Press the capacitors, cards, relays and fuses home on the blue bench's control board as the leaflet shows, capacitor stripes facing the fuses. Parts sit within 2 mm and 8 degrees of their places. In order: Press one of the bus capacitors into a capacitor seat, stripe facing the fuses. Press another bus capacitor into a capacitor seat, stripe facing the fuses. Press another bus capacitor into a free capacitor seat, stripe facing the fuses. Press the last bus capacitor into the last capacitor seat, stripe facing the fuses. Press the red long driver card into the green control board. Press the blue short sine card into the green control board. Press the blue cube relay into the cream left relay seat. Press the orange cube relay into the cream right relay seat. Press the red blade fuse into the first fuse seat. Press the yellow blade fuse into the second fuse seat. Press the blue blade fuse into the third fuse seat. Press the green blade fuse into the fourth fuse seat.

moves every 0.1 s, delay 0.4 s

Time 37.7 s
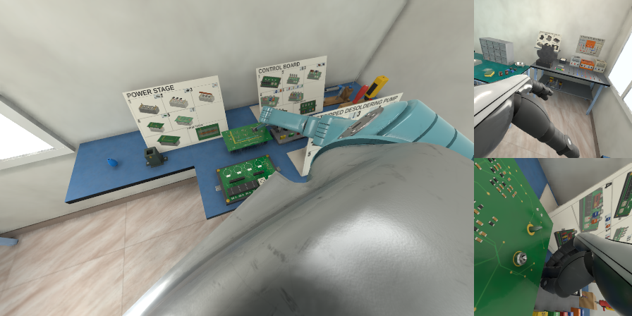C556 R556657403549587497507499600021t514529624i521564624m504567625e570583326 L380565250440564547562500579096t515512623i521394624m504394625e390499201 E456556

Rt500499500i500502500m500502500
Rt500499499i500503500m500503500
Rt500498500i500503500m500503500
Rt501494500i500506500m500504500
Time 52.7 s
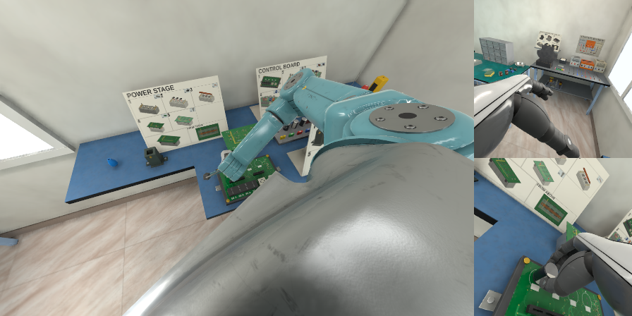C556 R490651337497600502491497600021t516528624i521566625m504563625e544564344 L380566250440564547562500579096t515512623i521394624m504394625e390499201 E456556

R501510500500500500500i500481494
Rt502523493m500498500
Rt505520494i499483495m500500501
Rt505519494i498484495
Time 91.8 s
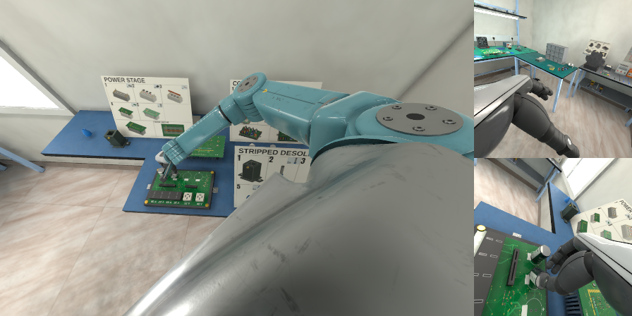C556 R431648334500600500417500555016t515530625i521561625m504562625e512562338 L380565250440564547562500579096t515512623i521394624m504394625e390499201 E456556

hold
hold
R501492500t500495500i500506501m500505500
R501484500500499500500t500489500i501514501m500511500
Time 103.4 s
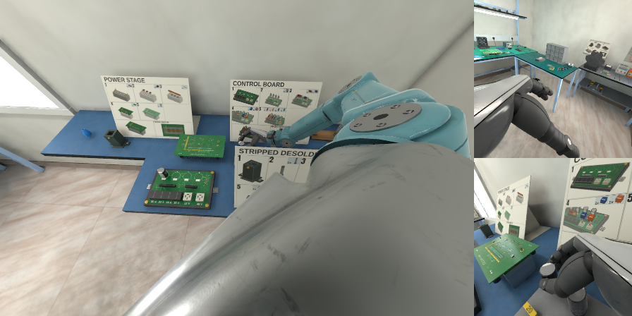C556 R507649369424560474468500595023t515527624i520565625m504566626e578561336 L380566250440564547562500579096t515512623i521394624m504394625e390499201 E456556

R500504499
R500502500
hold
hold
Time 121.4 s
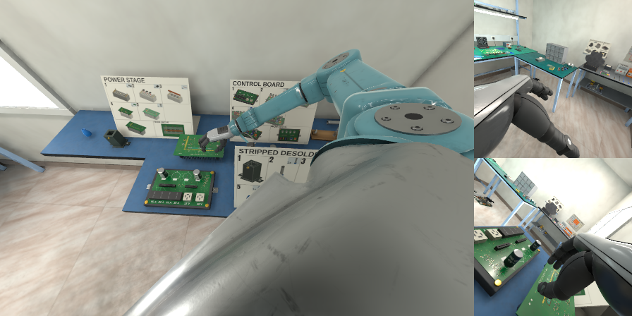C556 R475635351460592496409460487038t515520624i521573625m504573625e564553344 L380565250440564548562500579096t515512623i521394624m504394625e390499200 E456556

R554507499502498496500
R554507499501498496500
R553507500501497495500
R553507502502497494500
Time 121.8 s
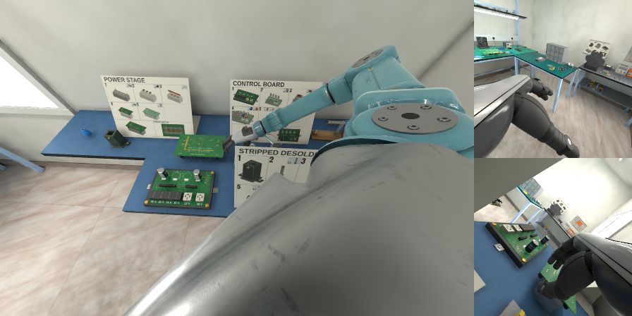C556 R499637350462593498409462482038t515520624i521573625m504573625e579549339 L380565250440564548562500579096t515512623i521394624m504394625e390499201 E456556

R553507504502497493500
R551508510502497490500
R546509517501497488500
R530509527501496486500
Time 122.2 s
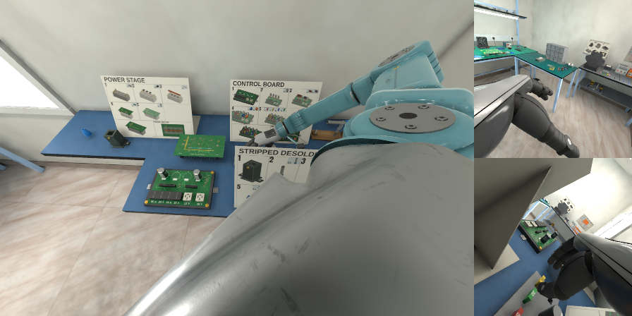C556 R523640350468595499408469478038t515520624i521573625m504573625e590545333 L380565250440564547562500579096t515512623i521394624m504394625e390499201 E456556

R513508533500496485500
R499506531500496487500
R494503523500497490500
R495501513
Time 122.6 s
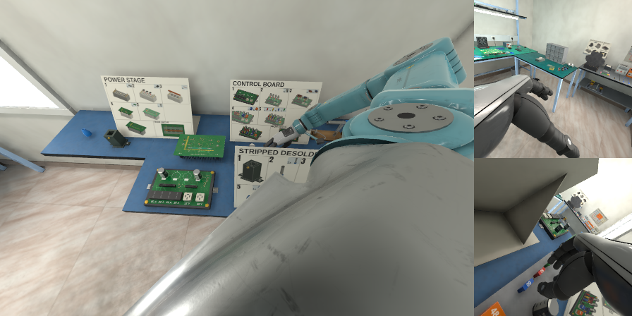C556 R544644355483599500405483473038t515520624i521573625m504573625e594543329 L380565250440564548562500579096t515512623i521394624m504394625e390499201 E456556

R499500504501500498500
R500500501
hold
R499501500
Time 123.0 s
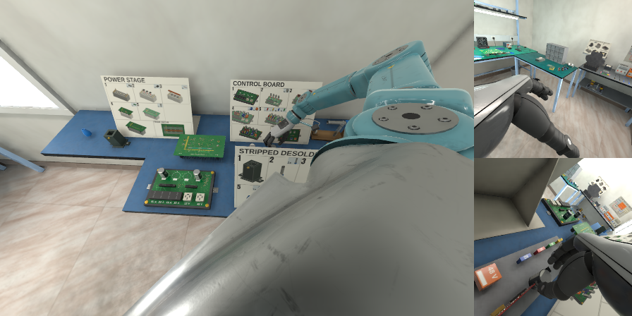C556 R545646367499600500405499468038t515520624i521573625m504573625e587546334 L381565250440564547562500579096t515512623i521394624m504394625e390499201 E456556

R498506499
R498511499
R499512500
R500511500
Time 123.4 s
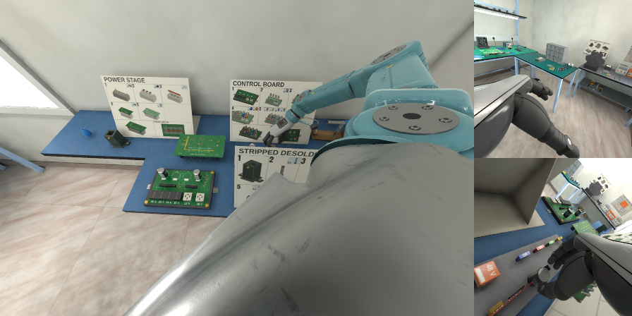C556 R545646367500600500405500468038t515520624i521573625m504573625e586546335 L380565250440564547562500579096t515512623i521394624m504394625e390499201 E456556

R500510500
R500509500
R500506500
hold
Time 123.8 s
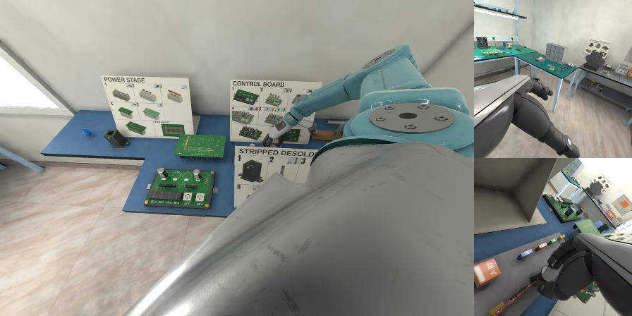C556 R545650367500600500405500468038t515520624i521573625m504573625e584548336 L380565250440564547562500579096t515512623i521394624m504394625e390499201 E456556

hold
hold
hold
hold
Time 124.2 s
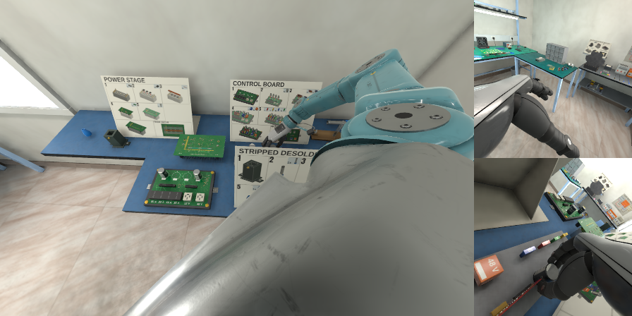C556 R545653367500600500405500468038t515520624i521573625m504573625e582550337 L380565250440564547562500579096t515512623i521394624m504394625e390499201 E456556

R501500500
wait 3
Rt500505500i500495500m500495500
Ri500490500
Rt500505500i500496500m500495500
Rt500504500i500495500m500495500
Rt500499500i500499500m500498500
Rt501513497i500490498m500497499
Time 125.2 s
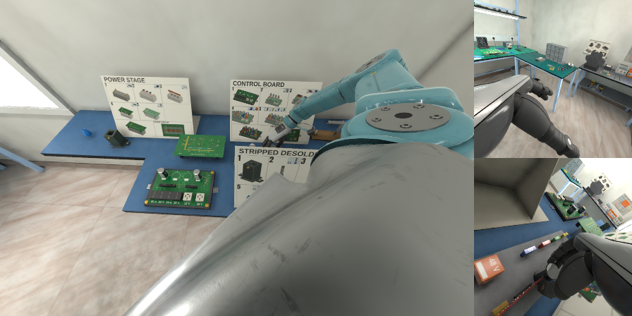C556 R545653367500600500405500468033t515523624i521570625m504571625e582550337 L380565250440564547562500579096t515512623i521394624m504394625e390499201 E456556

Rt503525492i499483494m500494497
Rt503531488i499480492m500492496
R500496500t503527490
R499490500499499500500t503528490i499479492m501491497
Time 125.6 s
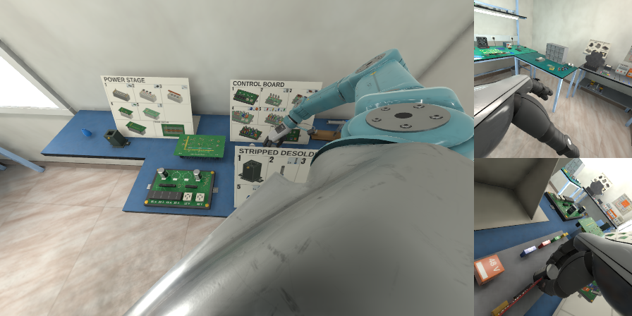C556 R545653367500600500405500468026t515525624i521566626m504566625e582550337 L380565250440564547562500579096t515512623i521394624m504394625e390499201 E456556

R499483500t503527490
R500478500t503525491i499481493m500492498
R500477500t503523493i499483495m500493498
R500479500t502520493i499485495m500494498
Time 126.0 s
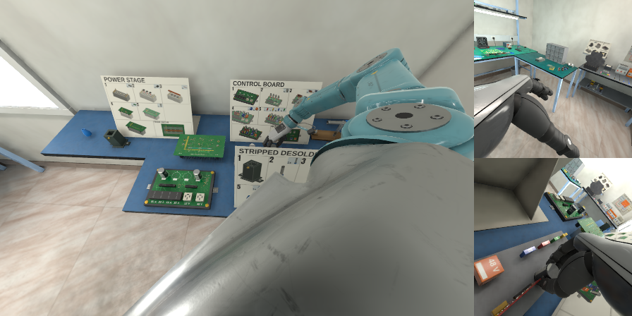C556 R545652367500600500405500468022t515528624i521565625m504565624e582550337 L380565250440564547562500579096t515512623i521394624m504394625e390499201 E456556

R500485500t502518494i498486495m501495498
R500493500t502516495i498487496m501496498
Rt502515496m500496499
Rt502516496
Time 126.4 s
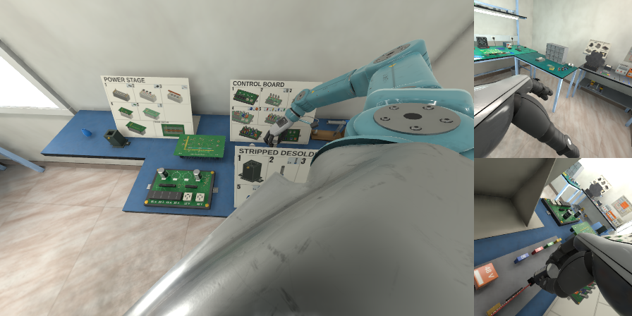C556 R545643367500600500405500467022t515528624i522565625m504564625e587545335 L380565250440564547562500579096t515512623i521394624m504394625e390499201 E456556

Rt502517496i499486496
Rt502518495
R499498500m501496498
R499488499t502517495i500487496
